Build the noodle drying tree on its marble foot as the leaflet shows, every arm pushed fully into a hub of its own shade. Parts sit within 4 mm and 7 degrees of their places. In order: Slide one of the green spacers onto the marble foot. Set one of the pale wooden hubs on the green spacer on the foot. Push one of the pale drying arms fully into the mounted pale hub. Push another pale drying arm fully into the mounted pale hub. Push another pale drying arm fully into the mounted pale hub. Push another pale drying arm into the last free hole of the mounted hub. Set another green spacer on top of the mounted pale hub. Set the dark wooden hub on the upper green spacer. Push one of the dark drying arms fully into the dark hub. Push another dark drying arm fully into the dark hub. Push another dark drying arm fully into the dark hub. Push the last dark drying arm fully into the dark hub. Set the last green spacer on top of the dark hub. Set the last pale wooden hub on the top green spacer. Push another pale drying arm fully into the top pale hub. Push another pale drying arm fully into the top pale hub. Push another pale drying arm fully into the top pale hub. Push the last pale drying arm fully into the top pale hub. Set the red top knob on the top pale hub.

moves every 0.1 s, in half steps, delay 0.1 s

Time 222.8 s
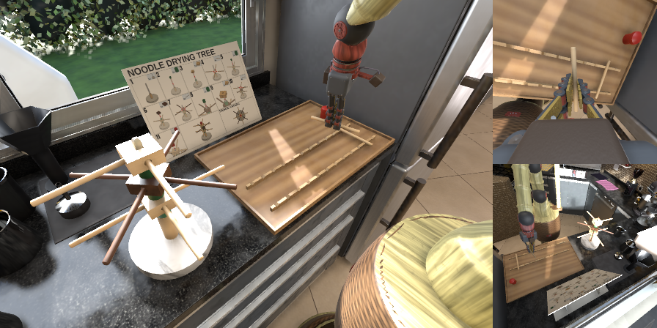C542 R560603408510598517552480583008e581466326

R388448423490450504500
R390448424490450504500
R390446424490448504500
R390446424489448503500
R390446424490450502500
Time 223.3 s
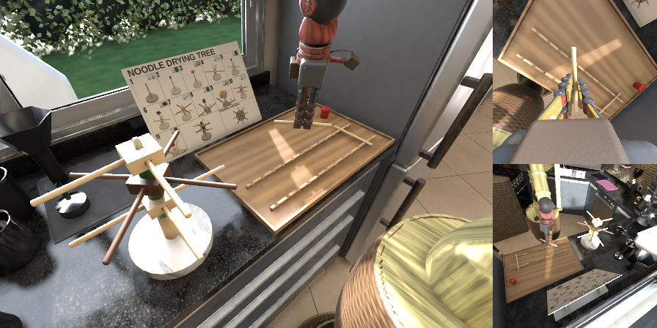C542 R531590388502599513510487599008e580460311

R390446424490450502500
R391448423490448502500
R391448423490448502500
R391446426490450499500
R394448428491452497500
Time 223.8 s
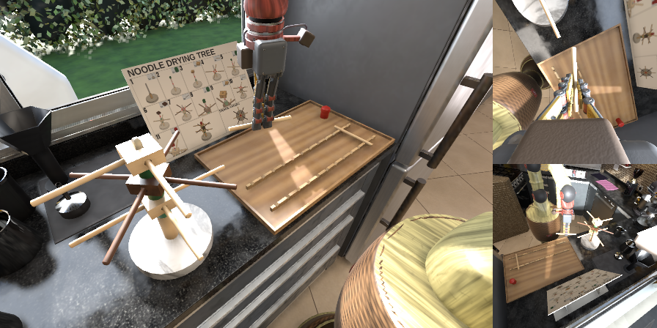C542 R503576368499600506465494594008e576459306

R401452432493454499500
R420462442494464500500
R440474453494478500500
R458486465496488501500
R468492472499494501500
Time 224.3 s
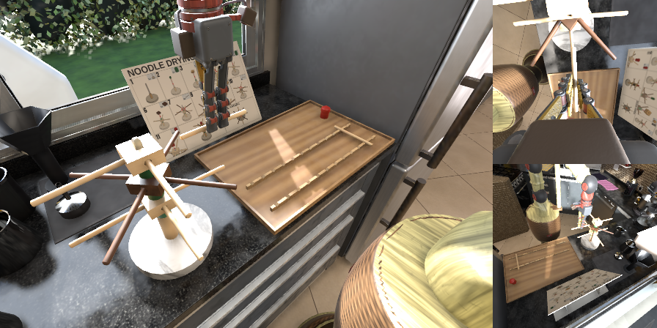C542 R481567353500600501438500579008e568459305

R476496476
R478496479
R487498488
hold
hold
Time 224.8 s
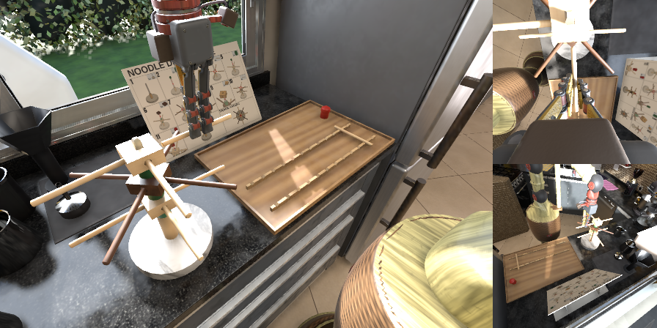C542 R475567348500600501437500578008e564460305

hold
hold
hold
R504496499
R506496500
hold
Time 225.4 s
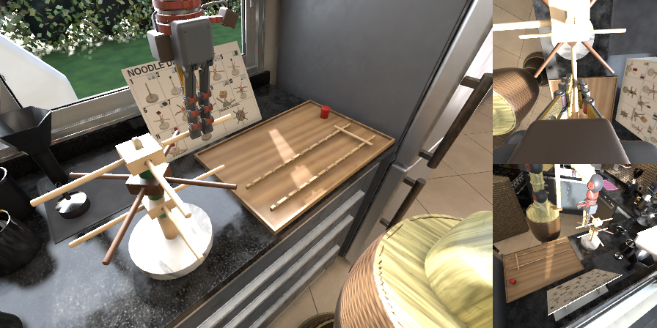C542 R475567348500600500437499578008e564460305

hold
hold
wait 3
R503496497500498500500
R500494494
R496494493500498500500
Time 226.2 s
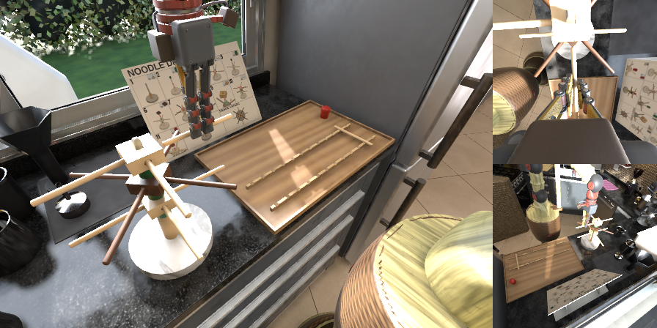C542 R475567348500600500437500577008e564460305

R494496492
R496498493
R499496496
R500496497
R500496497
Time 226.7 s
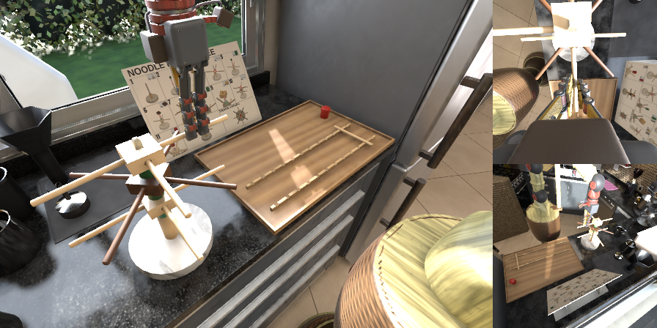C542 R473566346500600500436500577008e563460305

R499496496
R496496493
R494498492
R496498493
R496496493
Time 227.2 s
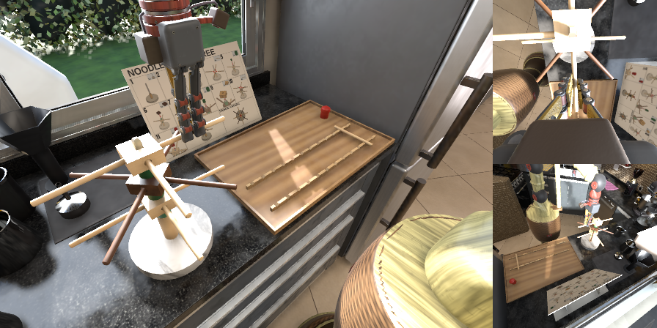C542 R472567345500600500436500577008e562460305

R496496493
R497496494
R499496496
R499496496
R499496496
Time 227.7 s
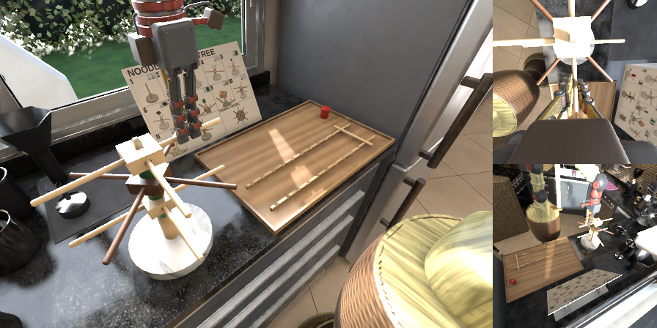C542 R470566344500600500436500577008e561461305

R500496497
hold
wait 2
R501496499499500501513
hold
hold
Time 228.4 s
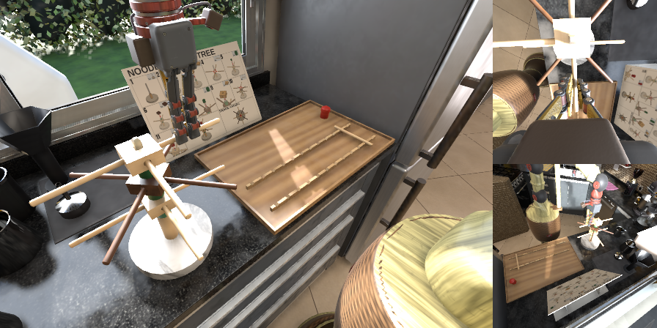C542 R470566343500600500436500577008e561461305

hold
R504496499500500500500
hold
hold
hold
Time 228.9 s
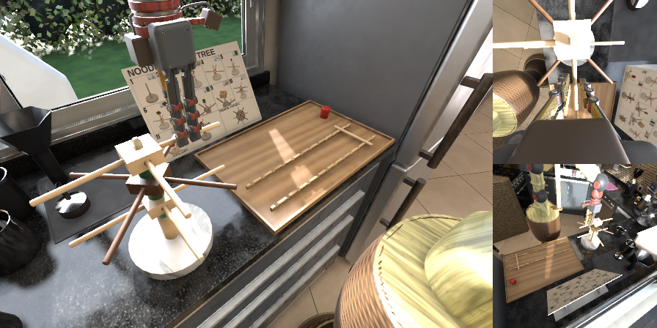C542 R469566343500600500436500577022e561461305

hold
R504476499
R506452500
R511436505501502501500
R524442515501508501506
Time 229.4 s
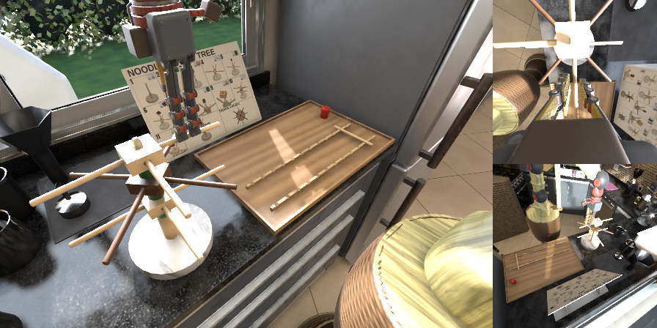C542 R470562343500600500436500577022e562460304

R546462530501516501500
R570484545501522501500
R592500561504530501500
R606510572506536503500
R612518574506538503500
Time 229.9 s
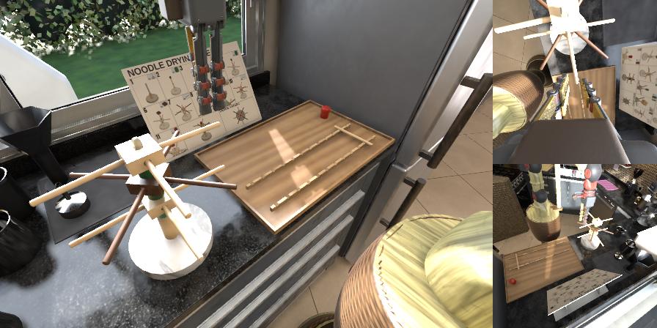C542 R483555353498600502449498586028e573457302

R612526574506540500500
R607534573507540498500
R605542573507540498500
R606548572507538498500
R606552572507538498500
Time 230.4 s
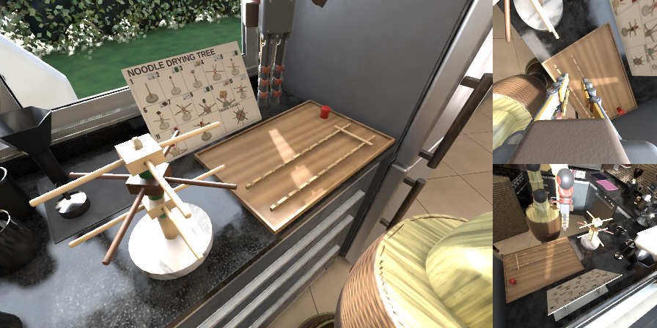C542 R511563373498600507483493598028e583456301

R603556569507538498500
R602558567507538498500
R602562567508538497500
R600562569508538497500
R602562567508538497500
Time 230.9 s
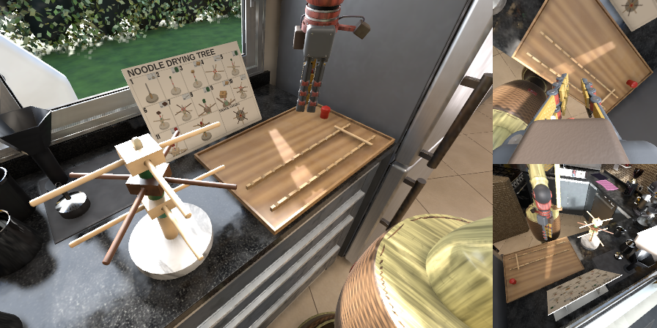C542 R537578391501599512517488598028e584458306

R603560569507538496500
R602562567507540496500
R600562569507540496500
R602562567507538496500
R600560566507538496500
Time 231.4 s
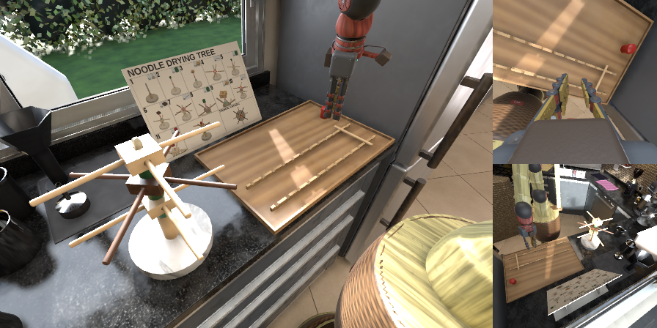C542 R563595410508599514549483585028e584463321

R594560563507536496500
R587560559506532494500
R570558545504526496500
R549554530504520496500
R526546517
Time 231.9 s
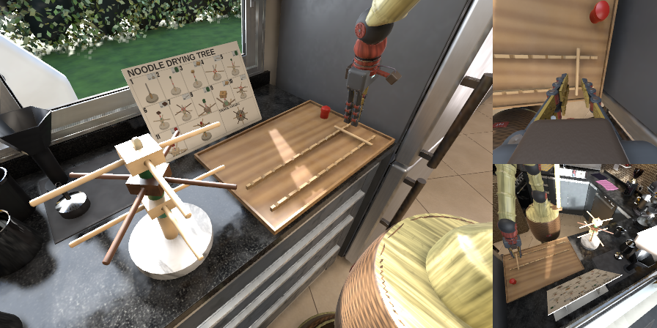C542 R586611426515598514572480566028e587472340

R510538507503504497500
R503522500
hold
hold
hold
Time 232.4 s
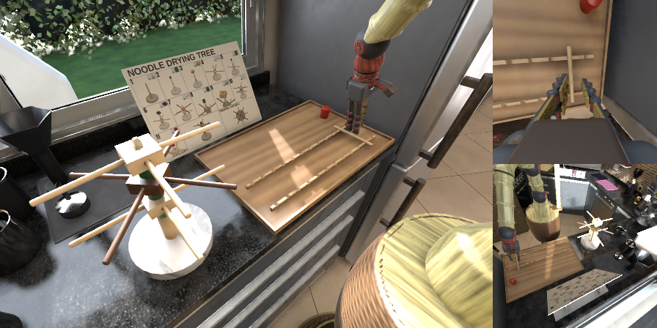C542 R590619429517597514575478562028e587476346

hold
hold
R497498497
R496496496
R496496496
hold
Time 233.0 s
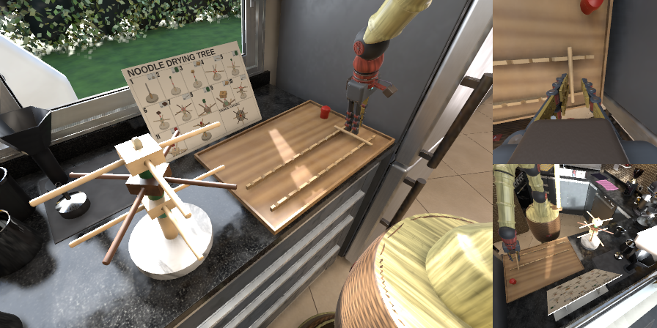C542 R589619428518597514575477562028e587476346

hold
hold
R500518497
R499538499
R499544499500502500500
R499532499
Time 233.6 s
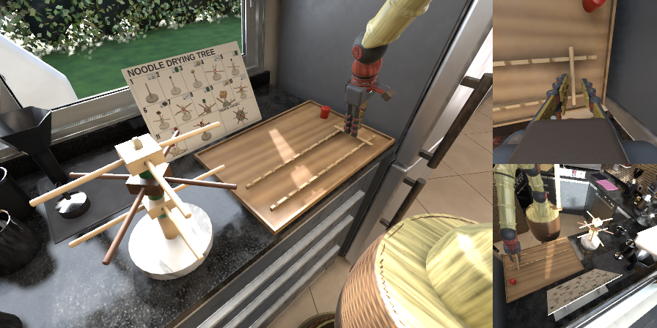C542 R589624428518597514575477562028e586478349

R501514496
hold
hold
R499498496500500500472
R499498499
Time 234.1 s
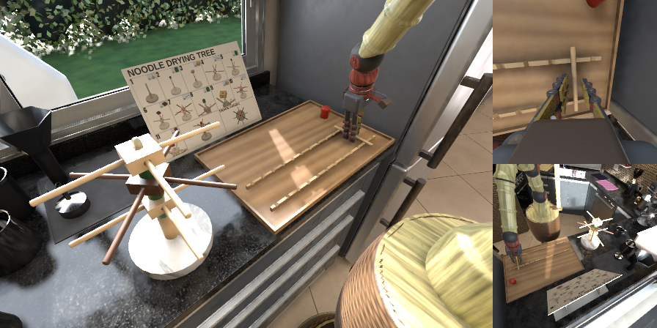C542 R589628428518597514576477561028e586481351

hold
hold
hold
hold
hold
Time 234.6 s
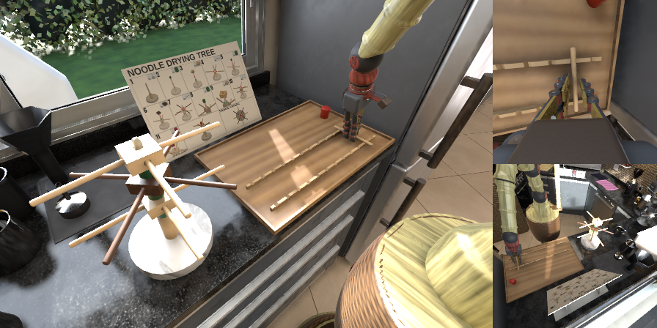C542 R589628429518597514576477561017e586481351

hold
hold
hold
hold
hold
R500472497
